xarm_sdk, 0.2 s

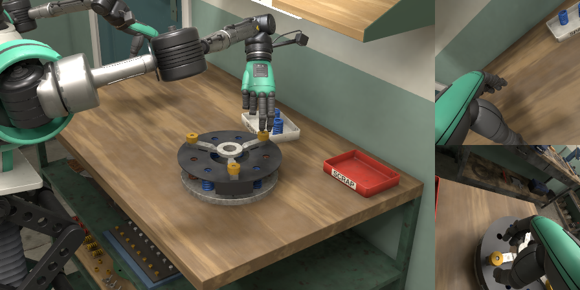R 576 -260 128, -1 -2 -100, -56 -83 2, 48, tips 15 15 124, 23 78 125, 6 78 125, -10 40 66, -21 39 60. L 486 154 149, 0 -1 -100, -100 0 0, 96, tips 15 12 123, 21 -106 124, 4 -106 125, -13 -107 122, -28 -104 102. Base. Camera -244 -1310 796, 48 73 -48, 84 -55 0
right.set_servo_cartesian([575.6, -260.1, 127.5, 179.0, -0.2, -33.8])
right.set_gripper_position(424)
right.move_thumb(15.1, 15.3, 124.3)
right.move_index(23.5, 78.3, 125.4)
right.move_middle(6.0, 78.1, 125.3)
right.move_ring(-9.8, 40.2, 66.2)
right.move_little(-21.4, 38.9, 59.8)
left.set_servo_cartesian([485.6, 154.0, 148.9, -179.8, -0.3, -90.0])
left.set_gripper_position(850)
left.move_thumb(15.1, 12.0, 123.1)
left.move_index(21.1, -105.7, 124.2)
left.move_middle(4.0, -106.2, 125.3)
left.move_ring(-12.5, -106.9, 121.5)
left.move_little(-28.1, -104.4, 102.2)
base.move(0.0, 0.0, 0.0)

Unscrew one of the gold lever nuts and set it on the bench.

right.set_servo_cartesian([575.1, -260.5, 127.4, 179.1, -0.1, -33.5])
right.set_gripper_position(428)
right.move_thumb(15.2, 14.9, 124.4)
right.move_index(23.6, 78.1, 125.5)
right.move_middle(6.0, 78.3, 125.4)
right.move_ring(-9.7, 40.3, 66.4)
right.move_little(-21.1, 38.9, 59.1)
left.set_servo_cartesian([485.5, 153.9, 149.2, -179.7, -0.3, -90.0])
